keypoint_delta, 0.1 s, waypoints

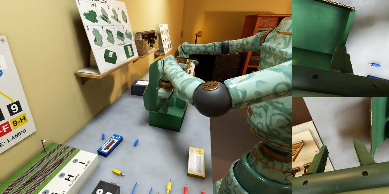R 237 361 1040, -7 98 -17, -34 -19 -92, 55. L 91 372 655, -1 100 0, -35 0 -94, 0. Base. Camera 465, 0 42 91, 100 -1 0

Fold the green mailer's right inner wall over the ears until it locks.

R499501499500499501500499501 L499508500500501493503501502 B500500500
